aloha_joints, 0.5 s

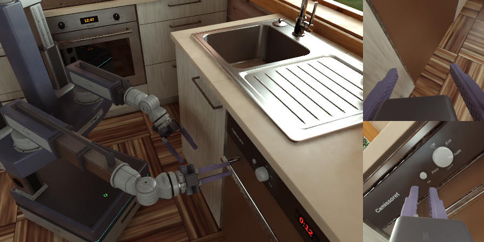R joints 9 104 115 88 -54 -43, 830 -99 784, 71 71 -2, 48 -50 -72, 15. L joints -11 3 8 0 -43 0, 624 53 628, 72 -15 -68, -20 -98 0, 80. Torso joints 300. Camera 1005 -669 1437, -38 69 -62, 89 45 -5
[-0.201, 0.003, 0.008, 0.000, -0.745, 0.004, 1.00, 0.158, 0.104, 0.115, 1.544, -0.943, -0.748, 0.18, 0.300]

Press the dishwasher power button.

[-0.199, 0.003, 0.007, 0.001, -0.745, 0.003, 1.00, 0.198, 0.096, 0.106, 1.545, -0.982, -0.748, 1.00, 0.300]
